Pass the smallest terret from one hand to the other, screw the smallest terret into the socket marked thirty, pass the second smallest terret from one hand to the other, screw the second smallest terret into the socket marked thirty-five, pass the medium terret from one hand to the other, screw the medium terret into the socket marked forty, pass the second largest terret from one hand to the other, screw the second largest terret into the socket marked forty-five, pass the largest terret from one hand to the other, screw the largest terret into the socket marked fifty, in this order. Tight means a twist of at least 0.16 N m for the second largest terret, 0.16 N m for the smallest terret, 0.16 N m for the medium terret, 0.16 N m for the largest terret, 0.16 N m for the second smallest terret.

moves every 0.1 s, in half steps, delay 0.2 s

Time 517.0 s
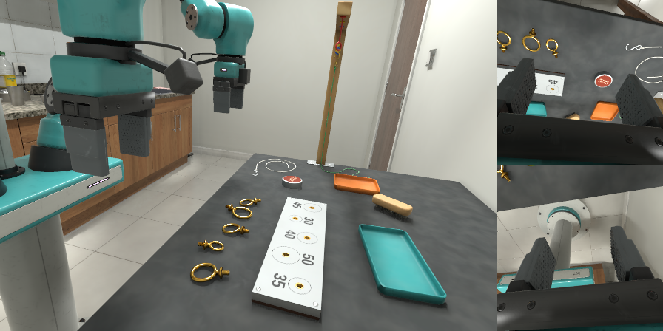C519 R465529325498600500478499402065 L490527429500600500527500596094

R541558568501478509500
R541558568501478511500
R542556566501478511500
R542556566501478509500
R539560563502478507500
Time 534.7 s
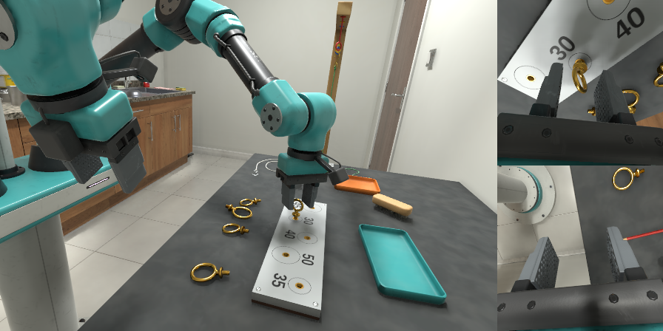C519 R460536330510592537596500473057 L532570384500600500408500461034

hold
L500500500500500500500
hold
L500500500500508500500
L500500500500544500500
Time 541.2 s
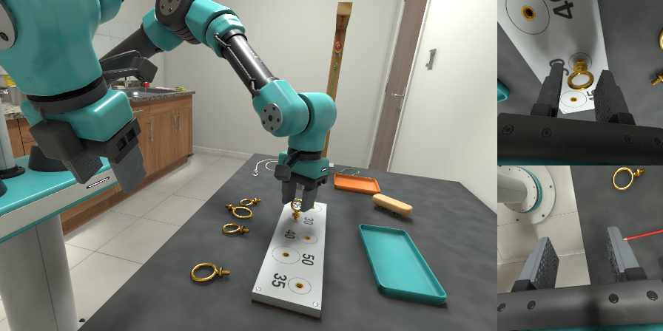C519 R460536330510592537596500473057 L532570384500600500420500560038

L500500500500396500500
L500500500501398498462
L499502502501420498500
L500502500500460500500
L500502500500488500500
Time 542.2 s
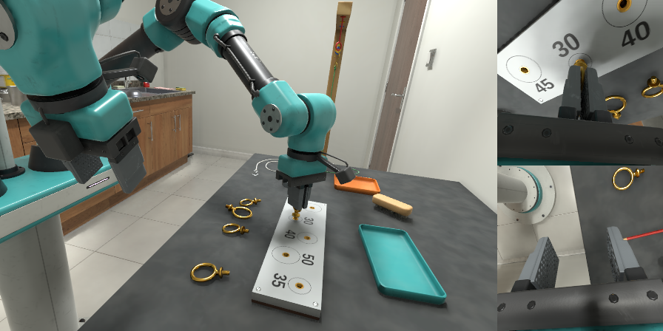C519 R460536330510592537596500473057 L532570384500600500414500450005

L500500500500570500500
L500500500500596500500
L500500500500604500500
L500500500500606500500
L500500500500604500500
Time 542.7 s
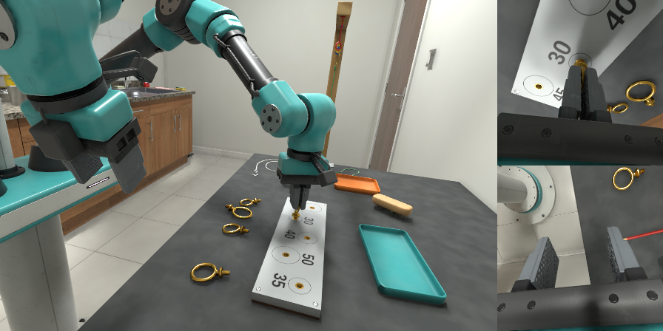C519 R460536330510592537596500473057 L532570384500600500400500502005

L500500500500604500500
L500500500499602502500
L500500500500604500500
L500500500500604500500
L500500500500604500500
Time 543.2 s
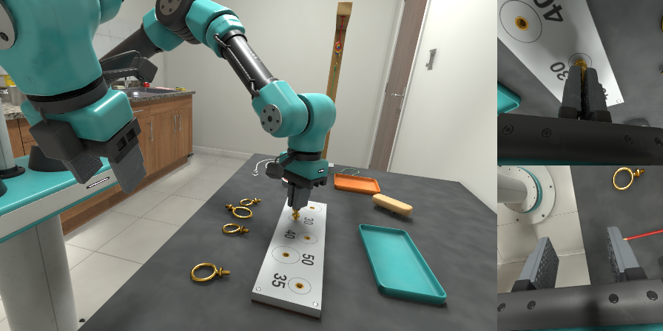C519 R460536330510592537596500473057 L532570384500600500447500585005

L500500500500606500500
L500500500502606501500
L500500500502604501500
L500500500500604500500
L500500500500604500500
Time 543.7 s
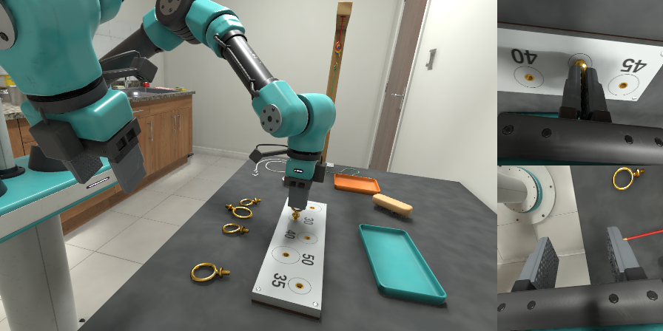C519 R460536330510592537596500473057 L532571384500600500543500590005

L500500500502604501500
L500500500500604500500
L500498500500604500500
L500498500502604501500
L500498500500606500500
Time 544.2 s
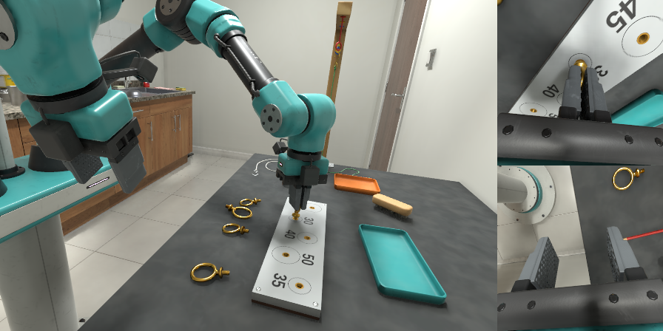C519 R460536330510592537596500473057 L532571384500600499599500514005

L500498500500606500500
L500498500501604498500
L500498500500604500500
L500498500500604500500
L500498500501606498500
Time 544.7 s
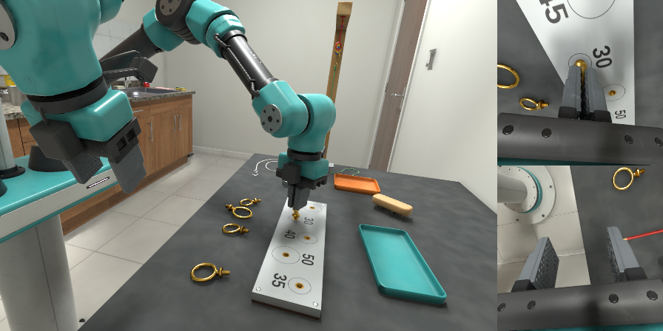C519 R460536330510592537596500473057 L532571384500600499565500424005

L500498500500606500500
L500498500500606500500
L500498500500604500500
L500498500500592500523
L500498500500556500500
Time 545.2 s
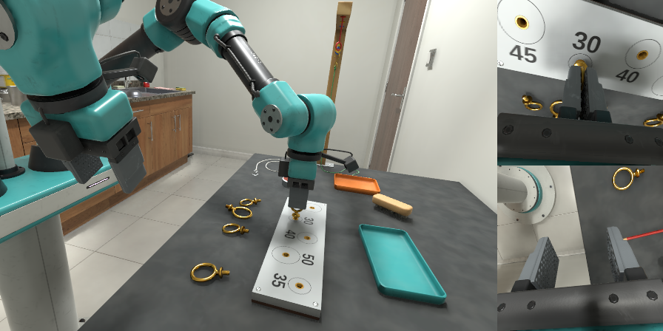C519 R460536330510592537596500473057 L532571384499600500471500404005

L500500500500522500500
hold
hold
L500500500
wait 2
L500500500500456500510
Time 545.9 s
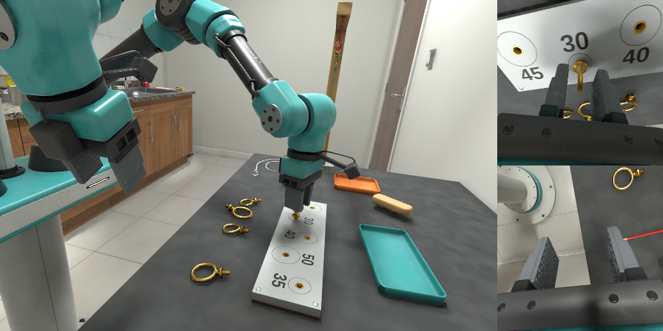C519 R460536330510592537596500473057 L532570384500600500439500421028

L500500500500412500500
L500500500500396500500
L500500500500398500500
L500500500500396500500
L500500500500396500500
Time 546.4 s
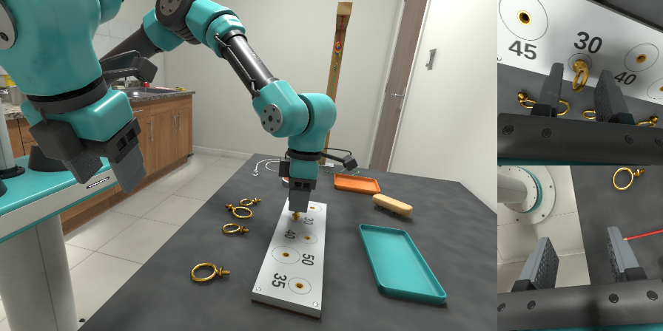C519 R460536330510592537596500473057 L532570384499600500497500400038

L500500500500396500500
L500500500500396500500
L500500500500398500500
L500500500500396500500
L500500500500394500500
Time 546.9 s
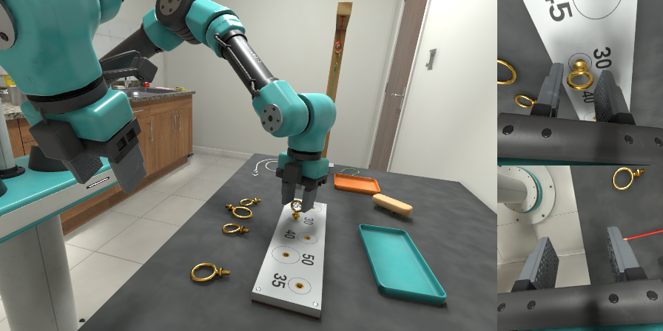C519 R460536330510592537596500473057 L532570384500600499582500443038

L500500500500396500500
L500500500500396500500
L500500500500396500500
L500500500500398500500
L500500500500396500500
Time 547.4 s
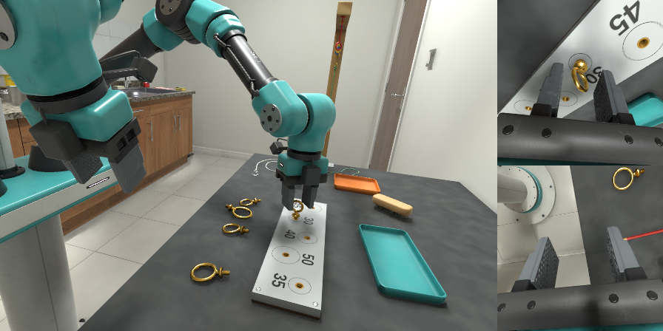C519 R460536330510592537596500473057 L532570384500600500592500539038

L500500500500394500500
L500500500500394500500
L500500500500396500500
L500500500500396500500
L500500500500394500500
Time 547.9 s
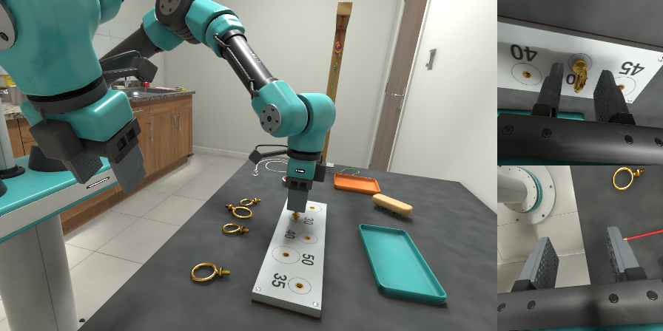C519 R460536330510592537596500473057 L532570384500600500518500598038

L500500500500398500500
L500500500498398499500
L500500500498396499500
L500500500500398500500
L500500500500398500500
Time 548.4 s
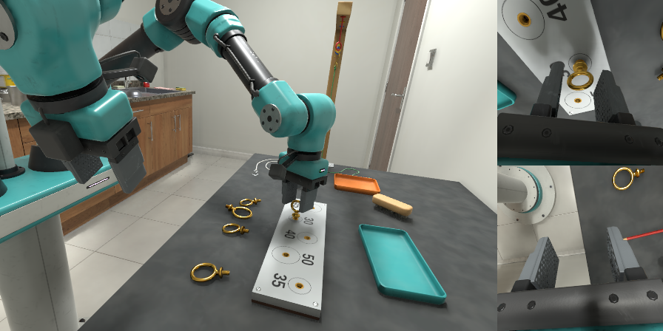C519 R460536330510592537596500473057 L532570384500600500426500568038

L500500500500394500500
L500500500500396500500
L500500500500396500462
L500500500500422500500
L500502500500462500500
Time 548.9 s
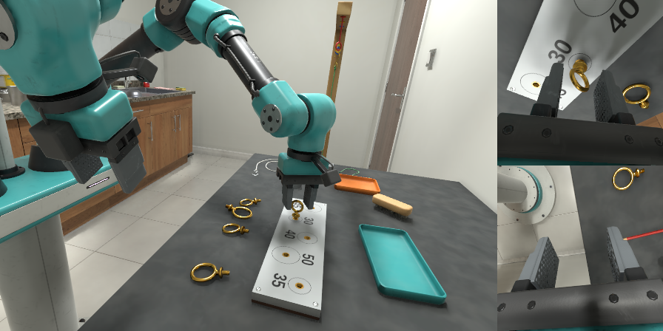C519 R460536330510592537596500473057 L532570384500600500403500475038

L500502500500488500500
L500502500
L500502500500500500500
hold
hold
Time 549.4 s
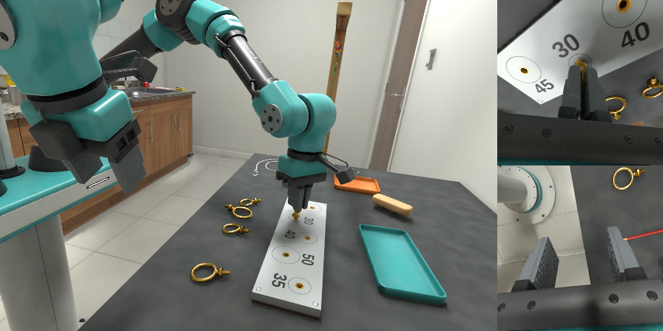C519 R460536330510592537596500473057 L532571384500600500414500449005

L500502500500528500500
L500502500500570500500
L500502500500598500500
L500502500500604500500
L500502500500604500500
L500502500500604500500
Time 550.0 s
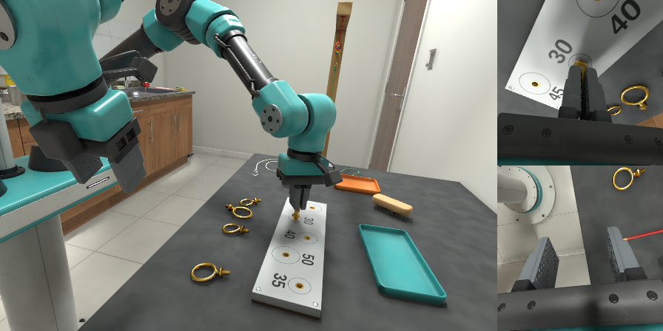C519 R460536330510592537596500473057 L532571384500600500400500492005

L500502500500606500500
L500502500500606500500
L500502500500606500500
L500502500500606500500
L500502500500606500500
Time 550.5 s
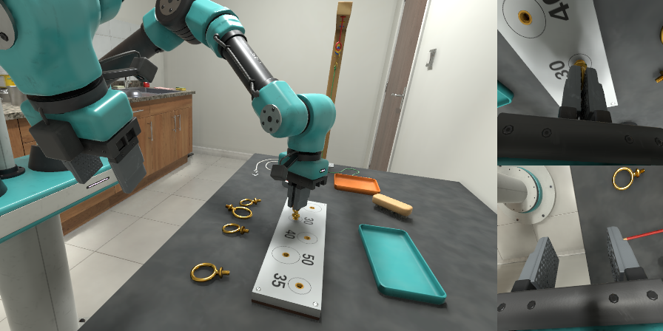C519 R460536330510592537596500473057 L532571384500600500438500579005

L500500500500606500500
L500500500500604500500
L500500500500604500500
L500500500500606500500
L500500500500604500500
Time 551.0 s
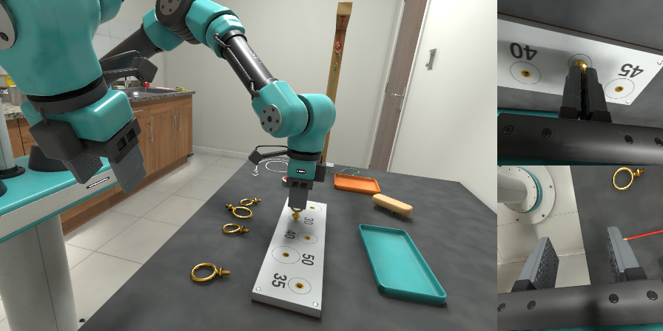C519 R460536330510592537596500473057 L532571384500600500533500594005

L500500500500602500500
L500500500500604500500
L500500500500606500500
L500500500500604500500
L500500500500604500500
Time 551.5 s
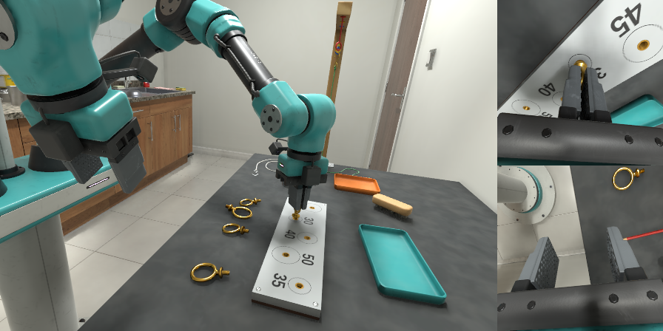C519 R460536330510592537596500473057 L532571384500600500597500523005

L500500500500604500500
L500500500500604500500
L500500500500604500500
L500500500500606500500
L500500500500604500500
